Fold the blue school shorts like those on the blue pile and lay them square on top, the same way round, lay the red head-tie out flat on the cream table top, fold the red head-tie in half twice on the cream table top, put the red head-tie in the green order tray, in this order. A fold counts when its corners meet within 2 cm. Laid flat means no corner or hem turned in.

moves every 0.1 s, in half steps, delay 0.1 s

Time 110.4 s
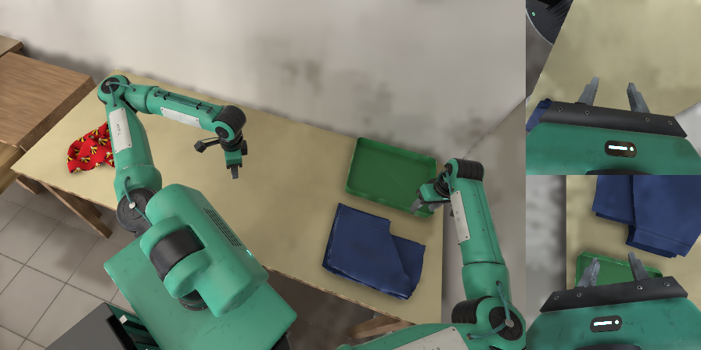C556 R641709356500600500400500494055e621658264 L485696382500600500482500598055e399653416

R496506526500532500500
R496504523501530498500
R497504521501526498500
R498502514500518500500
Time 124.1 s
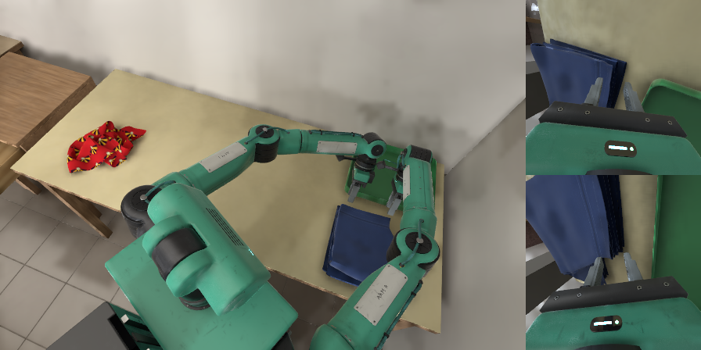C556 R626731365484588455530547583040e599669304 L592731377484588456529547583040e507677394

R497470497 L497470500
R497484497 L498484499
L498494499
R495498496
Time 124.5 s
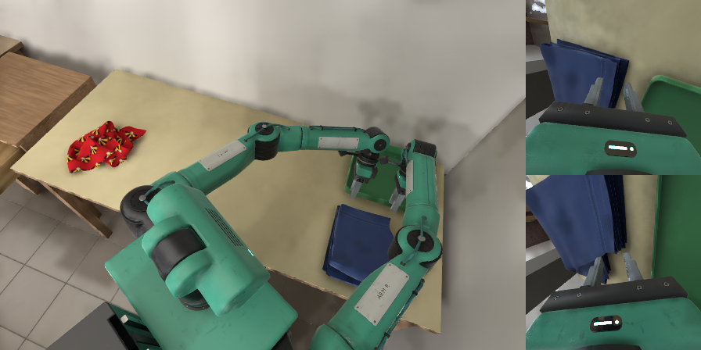C556 R626726366484588455530547583040e598666304 L593726377484588456529547583040e508674394

hold
hold
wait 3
R495500496
L497498497
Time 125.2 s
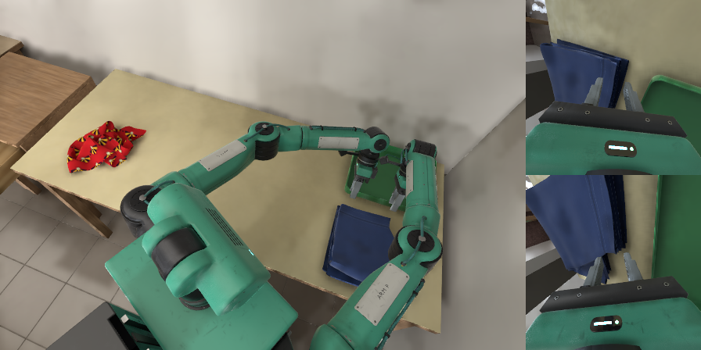C556 R626726365484588455530547583040e598666304 L593726378484588456529547583040e508674394

R497498495
hold
hold
R494486495506496500510 L490486499504496498510e495490509
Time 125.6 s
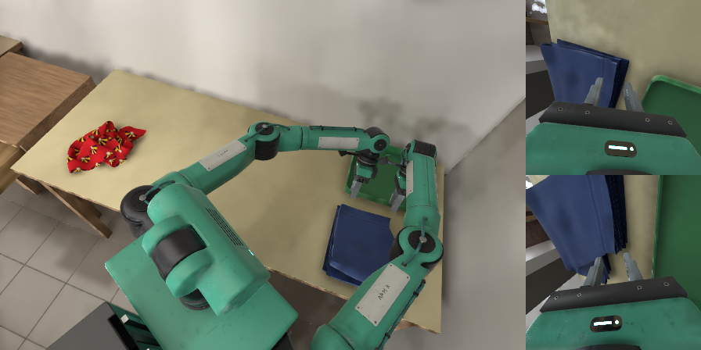C556 R626726365484588455530547583040e599666304 L593726377484588456529547583040e508674394

R494474492511492499500 L483474501510494498500e479478522
R495458485517490499500 L472458505517490499500
R490450481521486500500 L464450506520486498500
R488448477523484498500 L459448508521484497500
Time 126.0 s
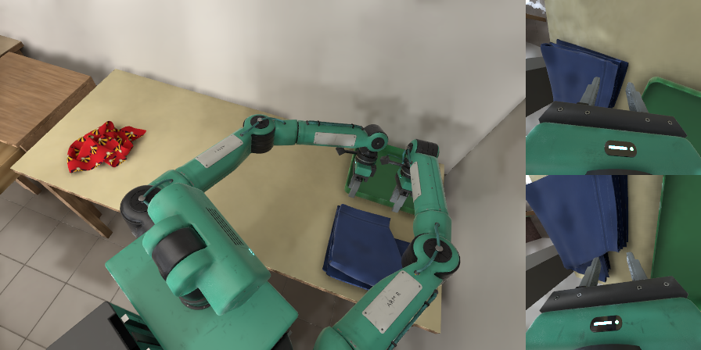C556 R626722364487590460527543586050e606662296 L590722378486591460527542586050e503669399

R485452477521484500500 L454452508520486498500
R485458474518482500500 L450458510517486499500
R483464470514480502500 L446464512514486499500e453468531
R480466468512478502500 L441466513510486501500e446470530
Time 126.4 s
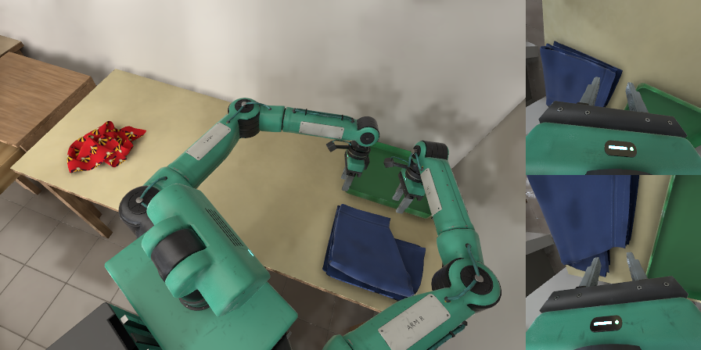C556 R623711359492596475514526596050e615655280 L580711380492597475516526595050e491662408

R477466465510478501500 L436464514508484499500
R474466460509478502500 L432466515508484499500
R471466457507478501500 L429466516508486499500
R468470454507478501500 L425470517507486501500
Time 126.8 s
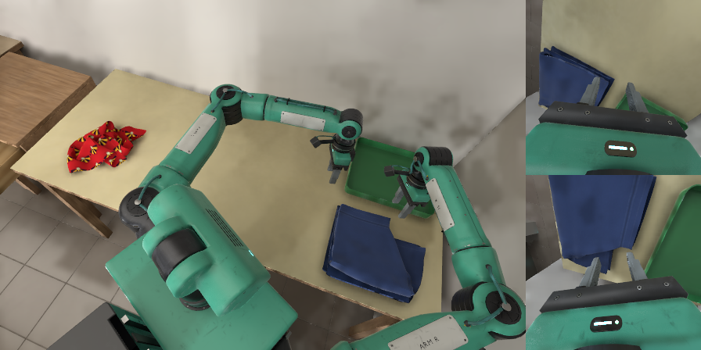C556 R619704351495598482498518598050e620652268 L566704384495598482504518598050e478655415

R466470453509476502500 L421470519507486501500
R463472448510476501500 L414472521508486499500e421482522
R461474444508478499500 L409474520508486499500e419480518
R457476440507478501500 L405476522508486499500e415484514
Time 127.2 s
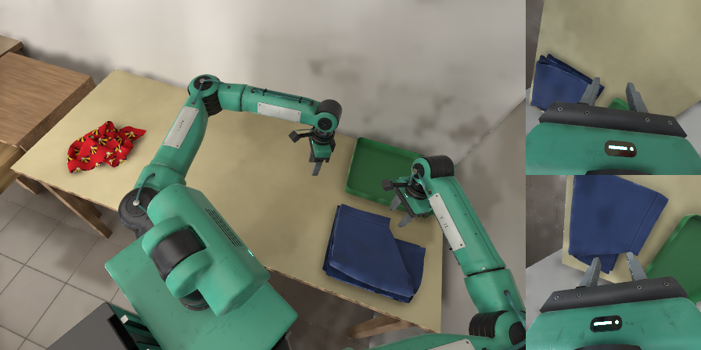C556 R611698341498599488480511597050e623650255 L549698388498599488494512599050e461652421

R455478438509476502500 L403478525507486501500e409492512
R452480436509476502500 L399480527507486501500e401496508
R451482434507478501500 L397482525508486499500e398500503
R452486436507480501500 L402486522508488499500e403498496
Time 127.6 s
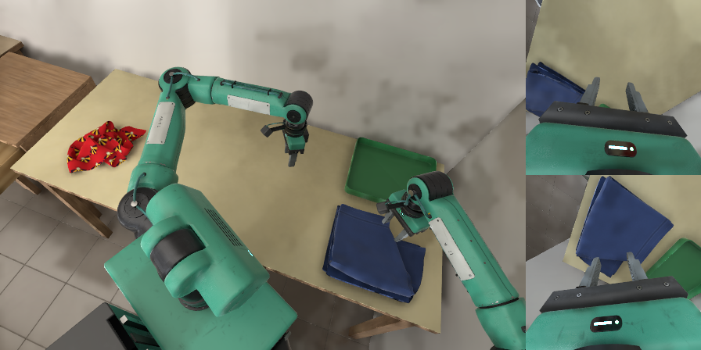C556 R602693328500600495463505593050e624649241 L529693393500600494483506598050e440649423

R460490442506482502500 L412490520507490501500
R469494456504486501500 L433494517504492501500
R479498469502492501500 L454496511502494501500
R487498484502496501500 L476498506
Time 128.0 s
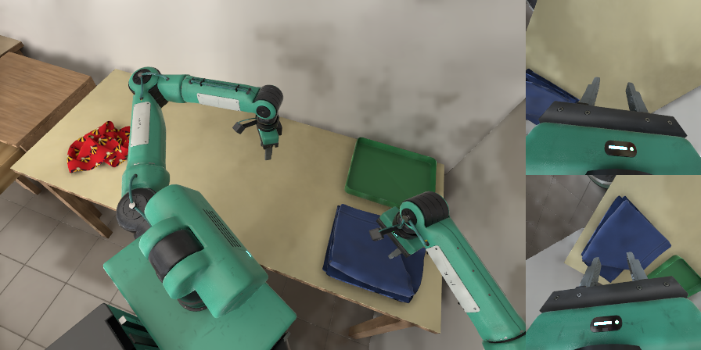C556 R594691316500600500452500588050e624649230 L511691397501600499476501597050e420649422

hold
L498498499
hold
hold
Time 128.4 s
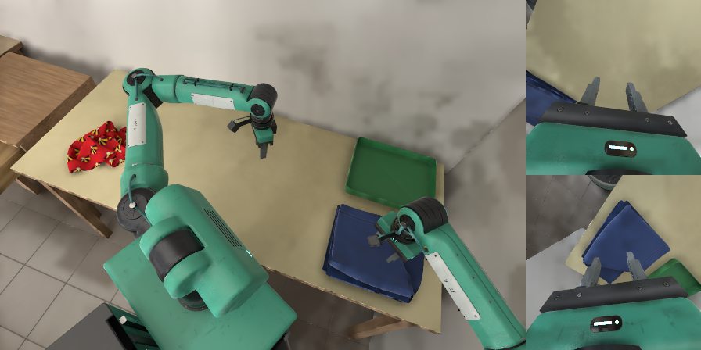C556 R592691314500600501449499586050e624650228 L507691399500600500474500597050e417650421

hold
hold
R500498500 L500498497
hold
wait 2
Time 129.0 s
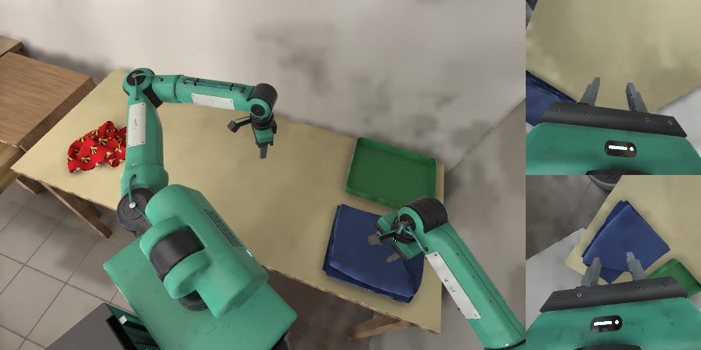C556 R592691314500600501449499586050e624650228 L507691399500600500474500597050e417650421

B500502501
B499506503
B497513505
B495521509
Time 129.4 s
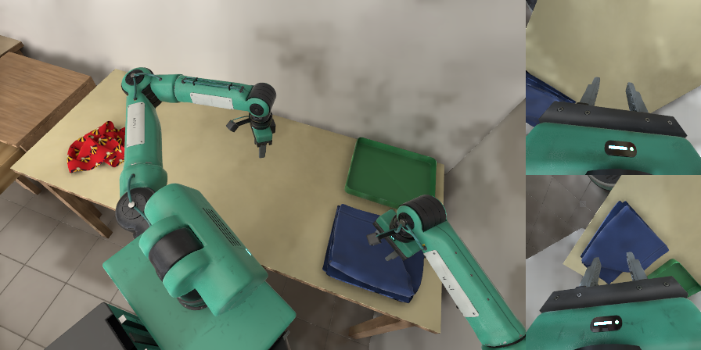C556 R591691315500600501449499586050e624650229 L505691400500600500473500596050e416650422

R493496502498500499500 B493529512
L493500502 B492535515
B490541518
B489546520
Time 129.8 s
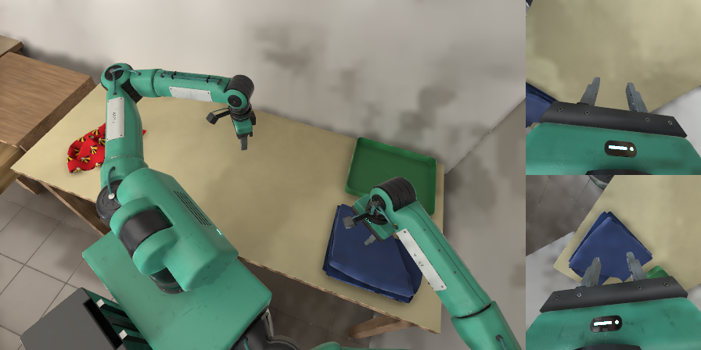C556 R576691328500600500445500584050e614649241 L488691408500600500470500595050e400650426

B488552522
B487556524
B485561527
B484565528
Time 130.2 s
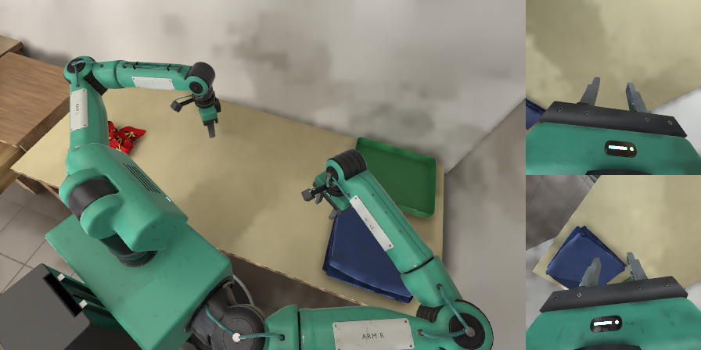C556 R552691347500600500440500580050e597649262 L458691421500600500463500593050e370650433

B484566529
B483569530
B483569530
B482570531
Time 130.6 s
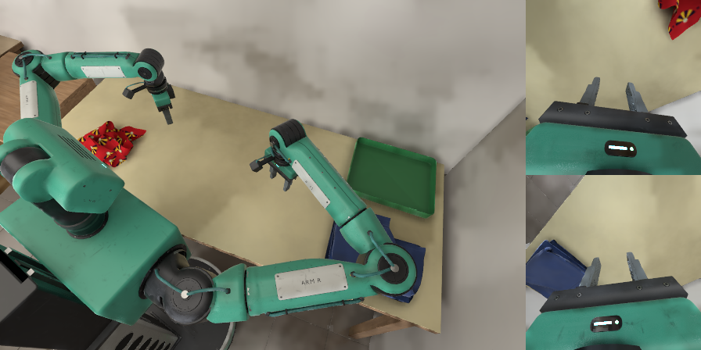C556 R518691369500600500433500574050e571649289 L418691435500600500455500589050e330650439

B482570531
B483568530
L501498497 B484566529
B485563528
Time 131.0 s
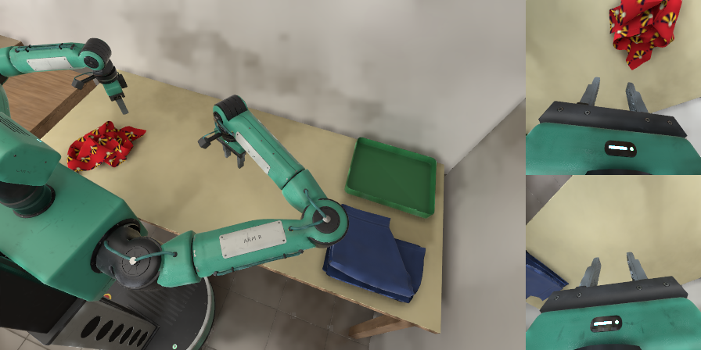C556 R481691389500600500426500568050e541649313 L375691445500600500447501585050e288650440

B486561526
B486556524
B487551522
B489545520
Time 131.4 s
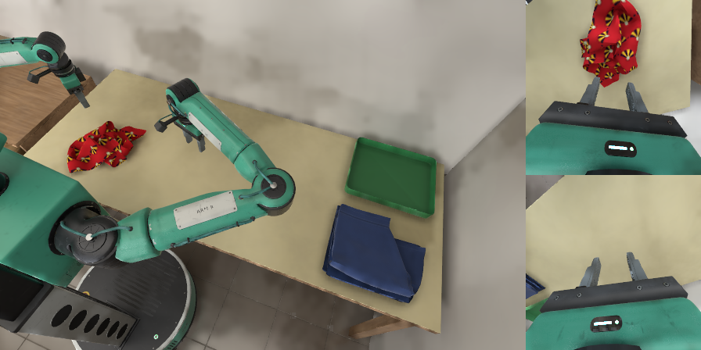C556 R449691403500600500421500562050e514649333 L339691451501600500441501580050e251650439

B491540517
B493533515
B494527512
B495520509
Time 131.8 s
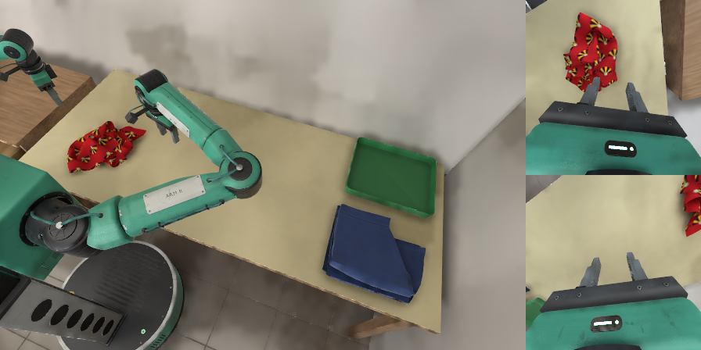C556 R428691411500600500418500558050e495649345 L316691453501600500437501577050e227650437

B497512505
B499505502
hold
hold
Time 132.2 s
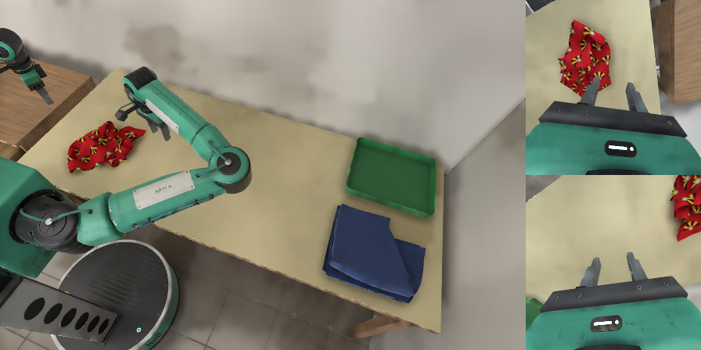C556 R422691412500600500418500557050e488649348 L309691453501600500436501576050e219650436

hold
hold
R490500498500496500495 L506498504500508500495
R484502499500492500500 L516500510500516500500
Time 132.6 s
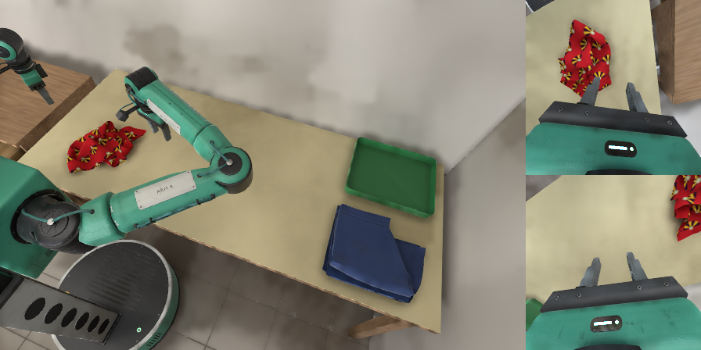C556 R422691412500600500417500556050e488649348 L310691453500600500436500577050e219650435

R476506500500486500495 L525502517500524500495
R470508501500482500500 L532504523502532499500
R467508500500480500495 L533504524502534499495
R467510500500480500500 L532506523500536500500
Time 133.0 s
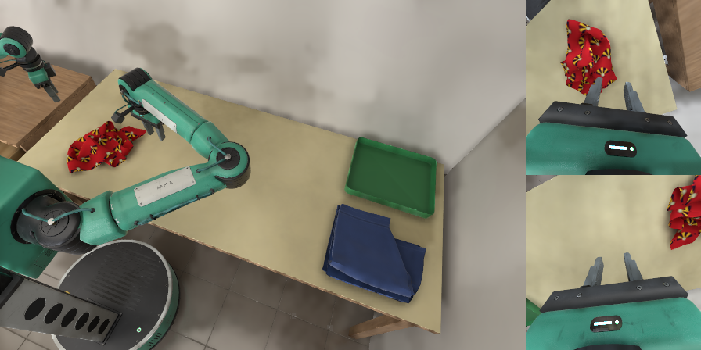C556 R418692413500600500413500549039e487650352 L315692457500600500450501587041e224650439

R465512501500480500495 L533506520500536500496
R465512501500480500500 L535508519502534499500
R467512500501482502500 L535510519502534499500
R468514502501482502500 L535512519502536499500e537500518
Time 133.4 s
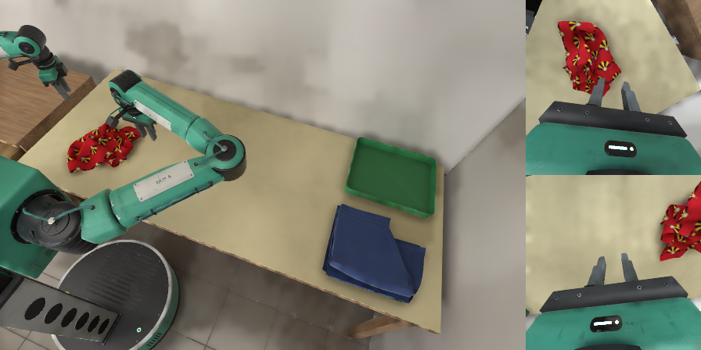C556 R409695413500600500406500533029e484651359 L323694463500600499478501598032e231651444

R468516502500480500500 L534512517502536499500
R468516502500480500500 L532512516502534499500
R466516502502480499500 L533516514500534500500
R467516504502480499500 L533516514501536502500
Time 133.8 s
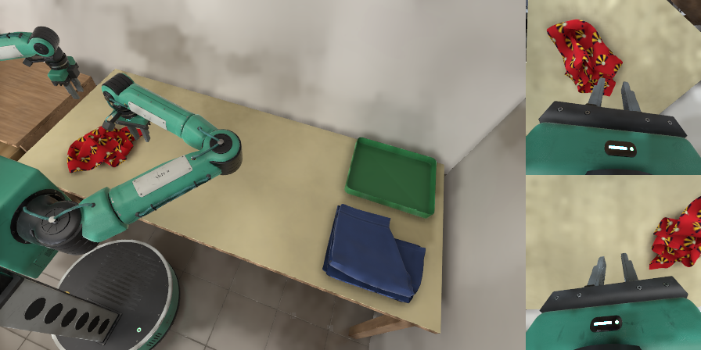C556 R403699414500600500402500521029e481652364 L330697466501600499501501600032e239652447

R469518503500482500500 L534516511503534501500
R469518503501482502500 L534518511502534499500
R469518503501480502500 L533518509502536499500
R469520503500480500500 L532518507500534500500
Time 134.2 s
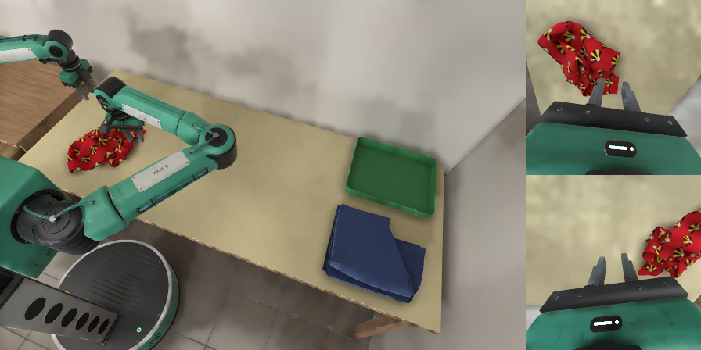C556 R395703415500600501400500504029e477654371 L338701470500600500531500595032e246654450

R469520503500482500500e479504527 L531518506500534500500
R469520505500480500500 L531520506502534499500
R470520507500480500500 L532520503502534499500e530506508
R469522505500480500500 L532520503500536500500
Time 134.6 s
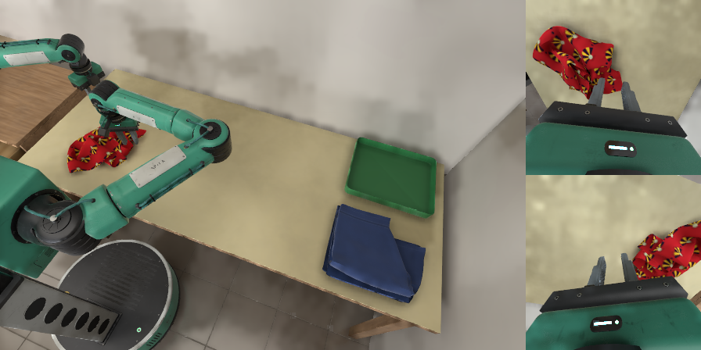C556 R389708417500600500401500489029e472655377 L345706471500600500555500584032e253657452

R469522505501482502500 L531520501500536500500
R470522507501482502500 L530522499502534499500
R471522509500480500500 L531522497502534499500
R471522509502482499500 L531522495500534500500
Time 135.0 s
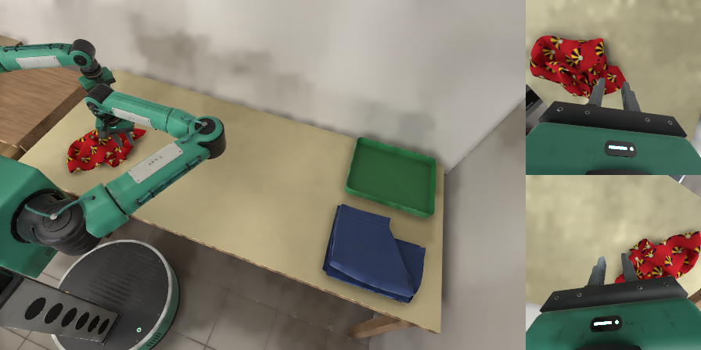C556 R383713419500600500403500477029e468658382 L352710472500600500573500569032e260658454

R470526507502482499500 L531526497500536500500
R470528507500482500500 L531528497502536499500
R471528509501482502500 L531530495502534499500
R471530509501482502500 L530534493500534500500e532514503
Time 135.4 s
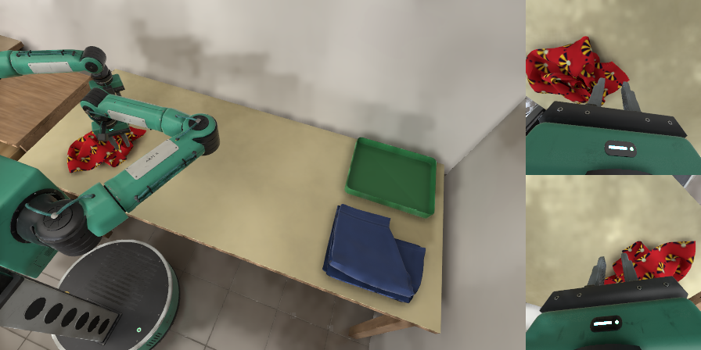C556 R376719421500600500408500462029e462661388 L359717472500600500590500544032e266662455

R473532508500482500500 L530536493500534500500
R473532508500482500500 L532536494502534499500
R473532508500482500500 L533538491502536499500
R473534508502484499500 L531538490500534500500
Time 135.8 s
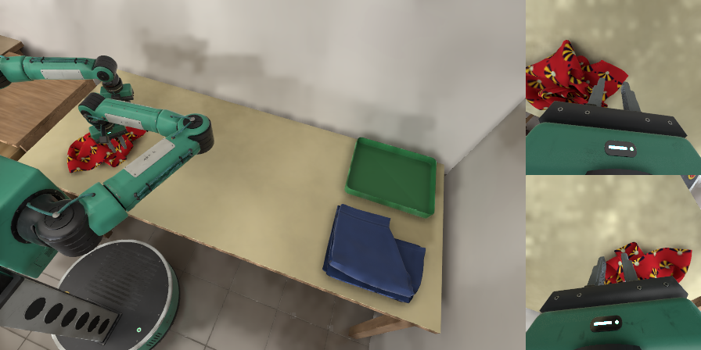C556 R370727424500600500414500449029e457666392 L366726471500600500598500519032e273665456

R475532507503486501500 L529536491500530500500
R478526506501486502500 L524532491499526498500
R485520505500488500500 L518524492499522498500
R488514503500492500500 L513514494502514499500
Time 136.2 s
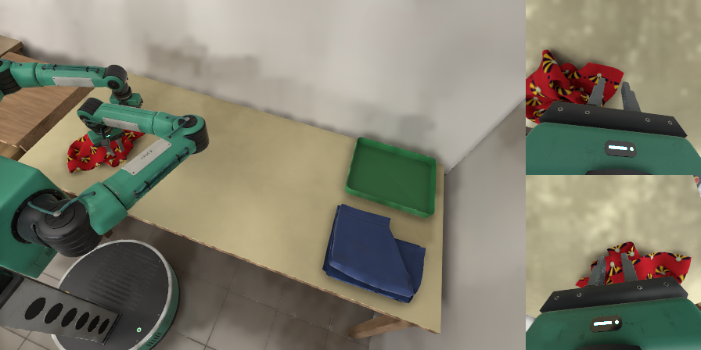C556 R365733425500600500420500440029e452670395 L372734469500600499600500496032e280670455

R494506501 L505506496502506499500
hold
hold
hold
R499506498 L499506498
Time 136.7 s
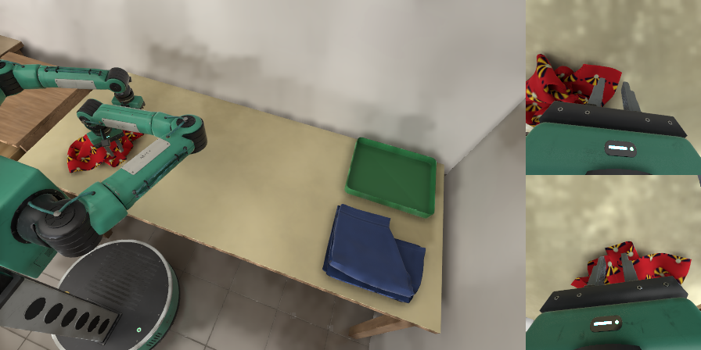C556 R364735426500600500422500438029e451671396 L373735469500600500600500492032e281671455

R501516497 L501516497
R500526496 L500526496
R500532496 L500530496e504510498
R501534497 L498534496
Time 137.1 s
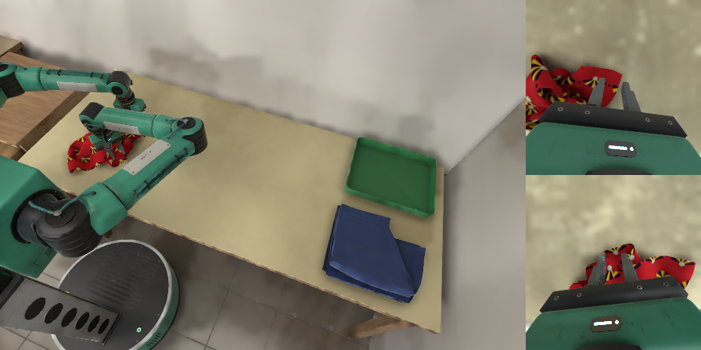C556 R364739426500600500421500438029e450673396 L373740468500600500600500492032e281673455

R500534496 L498532496
R500532496 L500532496
R501526497 L500526496
R501520497 L498518496
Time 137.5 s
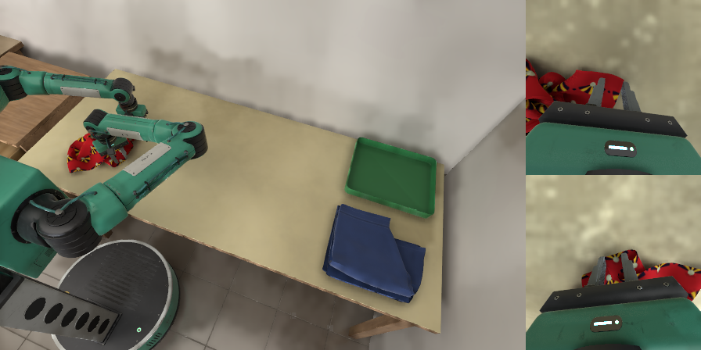C556 R364747425500600500421500438029e450678396 L373747468500600500600500492032e282676455

R498514496 L498512496
L499506498
R499500498
hold
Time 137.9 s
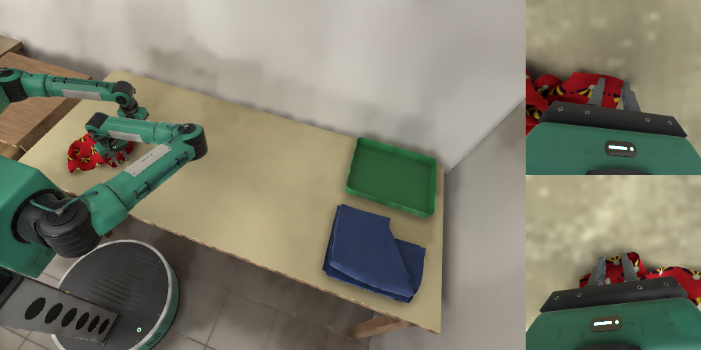C556 R364750425500600500421500438029e450680396 L373749468500600500600500492032e282678454

hold
L501500497
R499500498 L501502497
R499504498 L499502498
R499504498 L499502498
R501504497 L499504498
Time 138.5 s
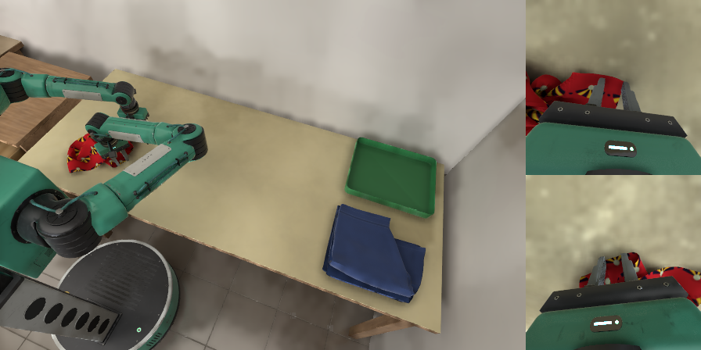C556 R364750425500600500421500438029e450680396 L373750468500600500600500492032e282678454

R502504499 L499506498
hold
L499504498
L499504498500502500500
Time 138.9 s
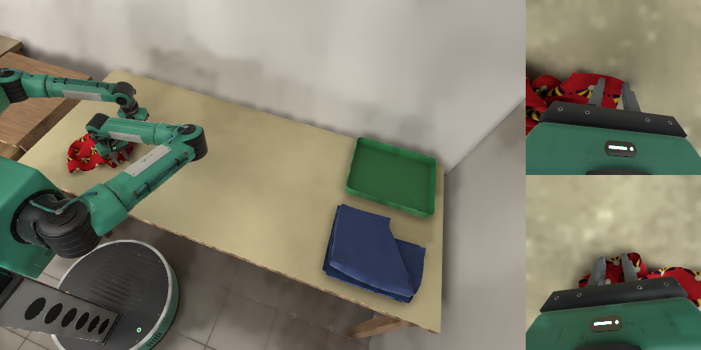C556 R364750425500600500422500438029e450680395 L373750468500600500600500492032e282679454

hold
L499504498500500500500
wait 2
L497504499501500502500
L497504499500500504500
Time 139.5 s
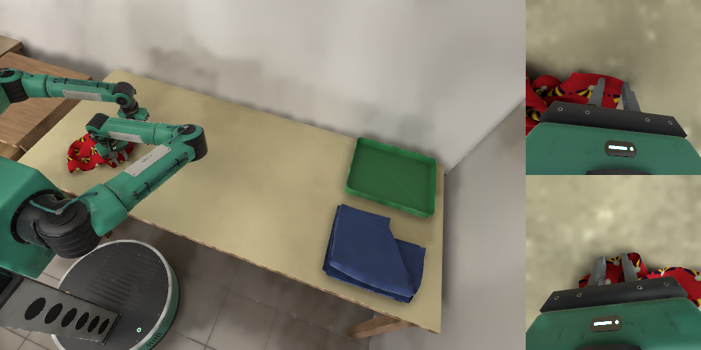C556 R364750425500600500422500438029e450680395 L373750468500600500600500492032e282679454

L497504499500500504500
hold
hold
hold
R499504498500500500492 L497504499501500502492
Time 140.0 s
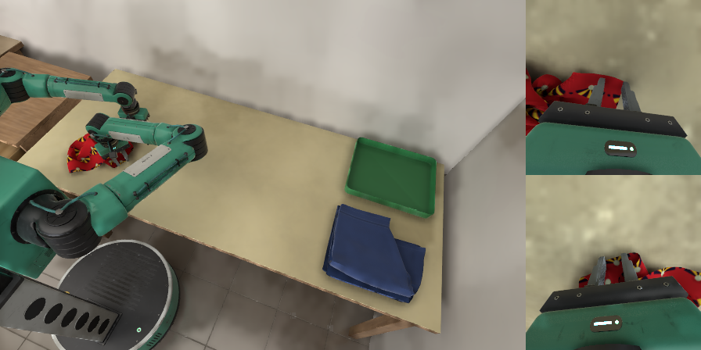C556 R364750425500600500422500438029e450680395 L373750468498600500600502492032e283678454

hold
L497504499501500502492
hold
L497502499500500500493
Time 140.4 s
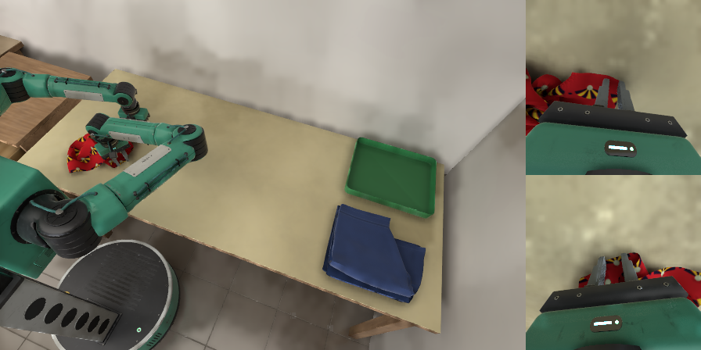C556 R364750425500600500422500438029e450680395 L373750468498600501600502492016e284678454

R502502499
R501502497499500498492 L497504497500500500497
hold
R499504498500500500494 L497504499501500502497
